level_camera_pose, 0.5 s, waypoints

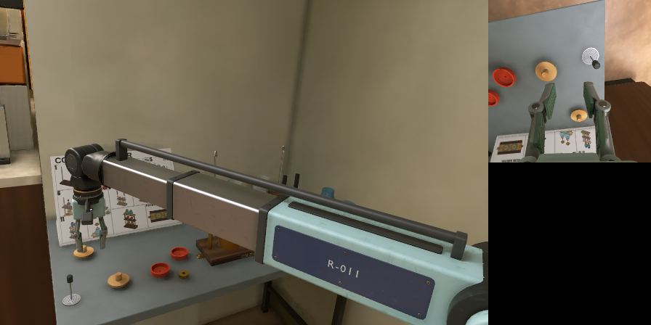R -351 516 788, 0 100 0, -92 0 -40, 40. Camera 1433, 3 32 95, 100 -9 0
R412629447500600500408500460040

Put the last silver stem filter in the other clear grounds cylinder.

R401638439500600500408500460040
